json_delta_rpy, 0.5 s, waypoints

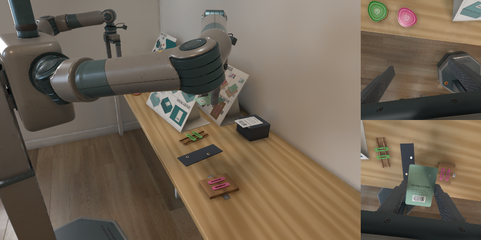R 524 -390 303, -1 0 -100, -26 -97 0, 63. L 539 460 255, 0 0 -100, 0 -100 0, 128. Base. Camera -85 -1013 665, 54 70 -46, 79 -61 0

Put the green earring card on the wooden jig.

{"right": {"position": {"x": 8.3, "y": -58.1, "z": -192.9}, "rotation": {"roll": 0.2, "pitch": -0.1, "yaw": 0.0}, "grip": 0.47}, "left": {"position": {"x": 0.1, "y": -0.8, "z": 0.4}, "rotation": {"roll": 0.1, "pitch": 0.0, "yaw": 0.0}}, "base": {"forward": 0.0, "left": 0.1, "turn_left": 0.0}}
